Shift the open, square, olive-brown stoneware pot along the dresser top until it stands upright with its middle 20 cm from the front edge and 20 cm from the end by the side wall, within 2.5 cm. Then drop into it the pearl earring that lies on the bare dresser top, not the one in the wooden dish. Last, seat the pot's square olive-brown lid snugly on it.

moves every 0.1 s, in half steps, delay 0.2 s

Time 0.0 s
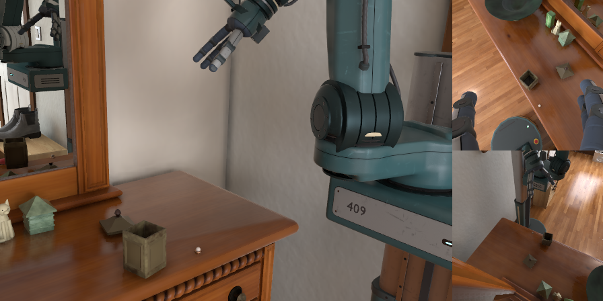C517 R491523460436575482478504597106t500437622i510562623m490562623e540475415

hold
R500502500
R500512500498504494500
R498526500493512486500
R496542500489518481500
R494560500486524473500e496512508
R492576500488532467500e496520508
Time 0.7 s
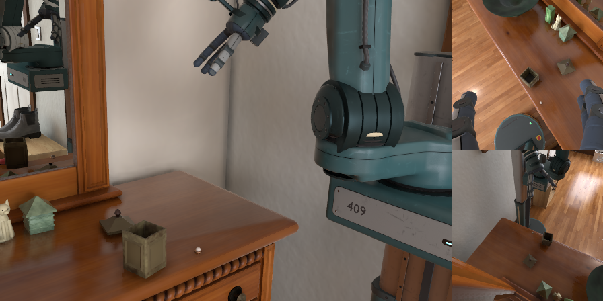C517 R491527460440578483484509598106t500437622i510562623m490562623e540476415

R492586498492536464500e492524504
R488592497498540466500e486526503
R482598497504542468500e484532499
R476598493510540473500e482538495
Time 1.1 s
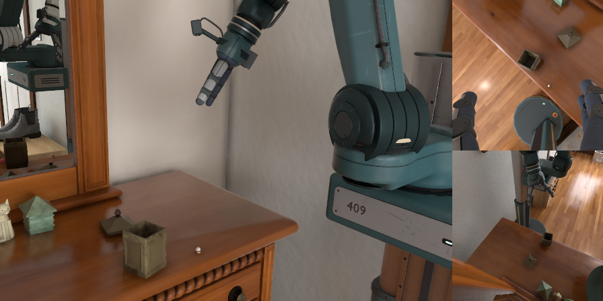C517 R489542460455588488506517598106t500437622i510562623m490562623e538479417

R469596488515538481500e481542489
R465590480517534489500e481544485
R460582472518530499500e485546481
R458574466516524505500e487548479
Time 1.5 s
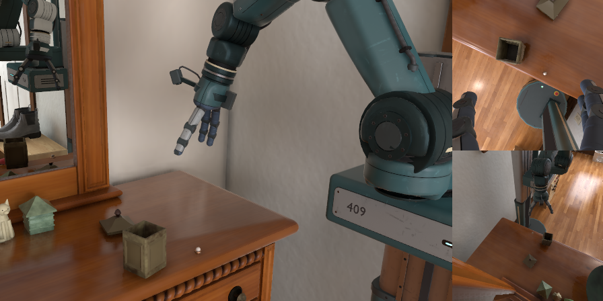C517 R483566459473596506540505591106t500437622i510562623m490562623e533490415

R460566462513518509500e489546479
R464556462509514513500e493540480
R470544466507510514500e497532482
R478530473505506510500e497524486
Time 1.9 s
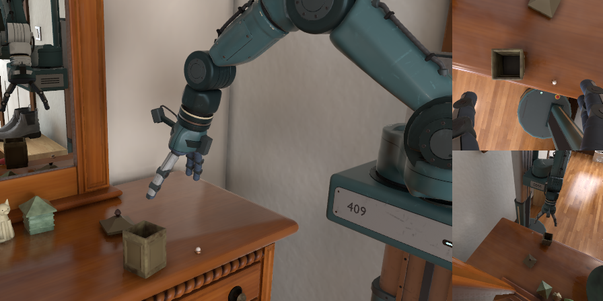C517 R475581451471593521554498584106t500437622i510562623m490562623e531499411

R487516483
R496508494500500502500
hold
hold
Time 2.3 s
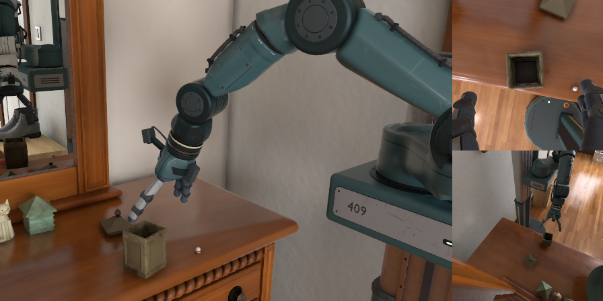C517 R470587446466591524558499582106t500437622i510562623m490562623e530503409

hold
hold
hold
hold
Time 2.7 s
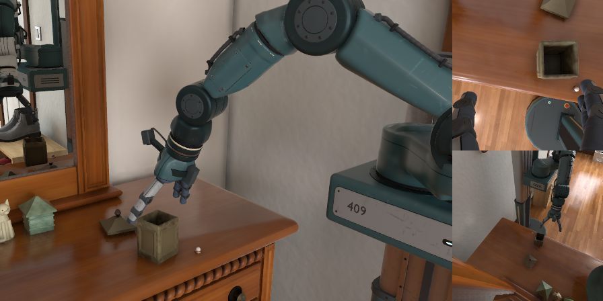C517 R471587446466591524557500582106t500437622i510562623m490562623e531503409

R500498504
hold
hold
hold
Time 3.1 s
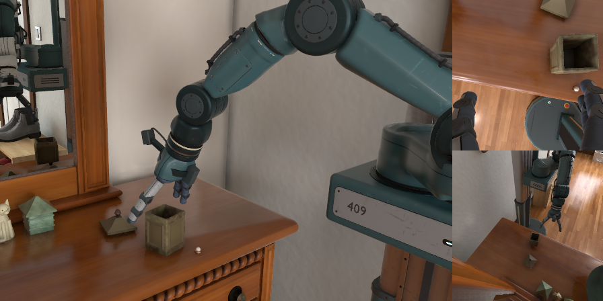C517 R471587446466591524557500582106t500437622i510562623m490562623e531502409

R505506516500500502500t500507500i500493500m500493500
R510514535t500512500i500488500m500488500e493500520
R518522559500500502500i500489500m500489500e490504535
R519530575502500504500t500510499i500490499m500490499e493518545
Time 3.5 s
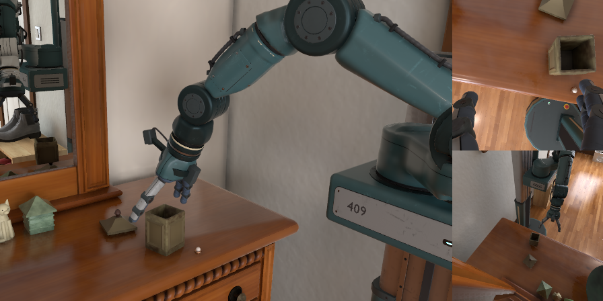C517 R471588448465591524557500582105t500440623i510559624m490559624e531503410

R519538579t500507499i500497499m500497499e493528549
R514542573502502504500t500505500i500496500m500496500
R499550556t500498501i500497500m500497500
R488556535t500508502i500489501m500489501
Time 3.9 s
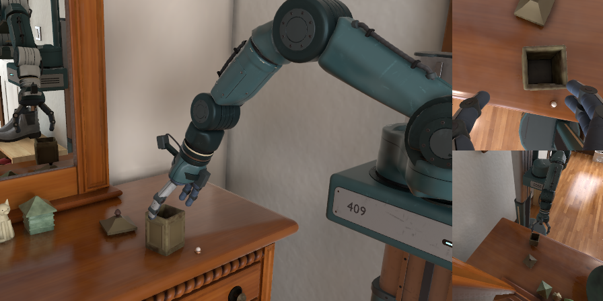C517 R475595463464590525558500582082t500452622i510548623m490548623e528506419

R483548519t500501500i500498500m500498500
R487534511t500510500i500492500m500492500
R492518506t500498499i500504500m500504500
hold
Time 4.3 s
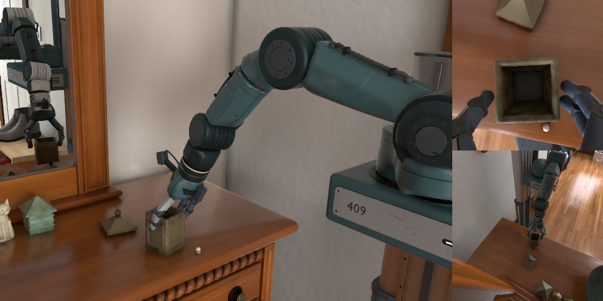C517 R472606470463589526558500581072t500456623i510542624m490542624e525517425

Ri500505500m500505500
hold
hold
hold
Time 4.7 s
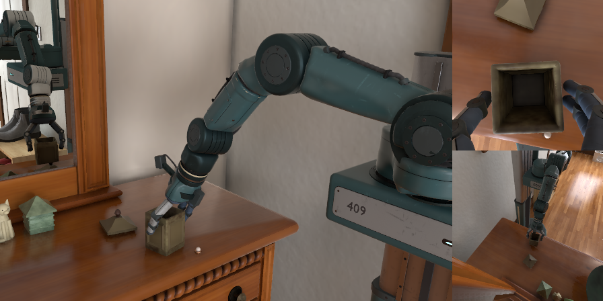C517 R472607471463589526558500581077t500454623i510545624m490545624e524519426

Rt500507500i500496500m500496500
Rt500506500
hold
Ri500496500m500496500
Ri500496500m500496500
Rt500496500i500496500m500496500
Ri500496500m500496500
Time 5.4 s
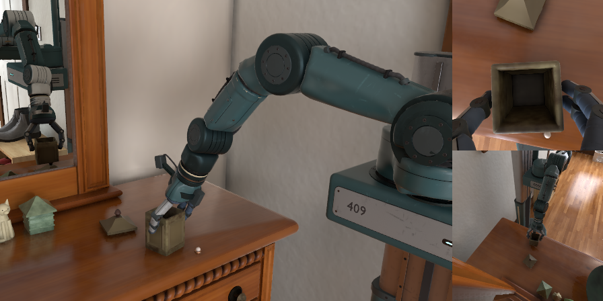C517 R472607471463589526558500581067t500460623i510541623m490541623e524519426

Ri500496500m500496500
Ri500496500m500496500
Ri500495500m500495500
Ri500495500m500495500
Rt500503500i500499500m500500499
Rt500509499i500497499m500497499
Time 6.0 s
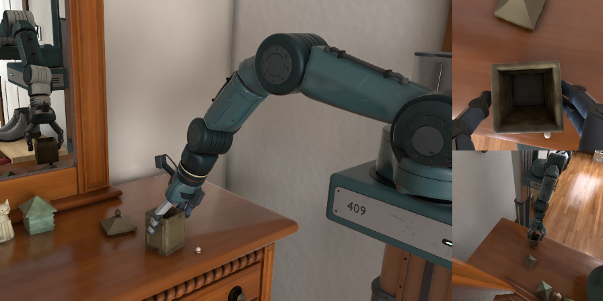C517 R472607471463589526558500581065t500456623i510535624m490535624e524519426

Rt500517499i500492499m500492499
Rt500524496i500484497m500484497
Rt500522496i500484497m500484497
R502492506t500523496i500481497m500482497
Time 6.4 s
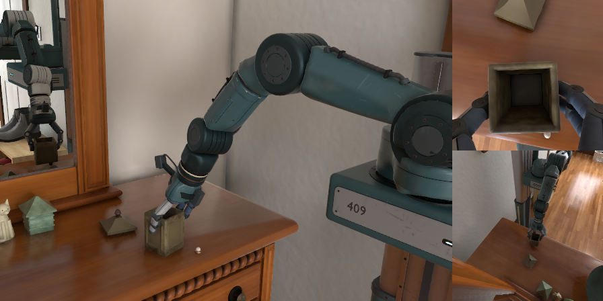C517 R472607471463589526558500581057t500462622i510533623m490533623e524519426

R503482512500502500500m500481497
R508480532500508500500i500481496
R514486559500516500500
R517494579500522500500
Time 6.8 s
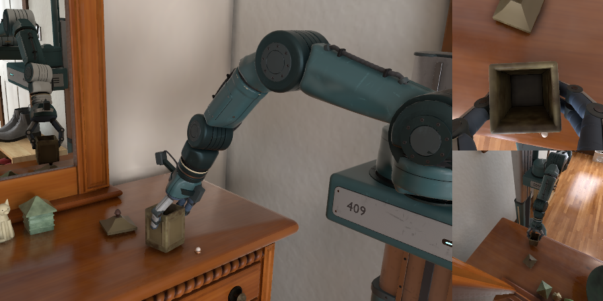C517 R472605473463589527559500581054t500463622i510532623m490532623e524518426

R517498589500526500500
R519500591500526500500
R519498589500524500500e491522547
R519498587500524502500
